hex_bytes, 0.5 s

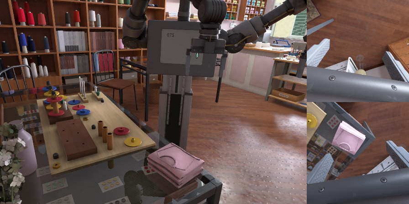R 192 170 760, 0 100 0, 100 0 -6, 110. L 633 171 796, 0 100 0, 100 0 -6, 110. Base. Camera 548, 1 36 93, 100 -4 0

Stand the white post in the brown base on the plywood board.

7FD7FB8058008008000007FC7FC7FD8008008000008008003EF
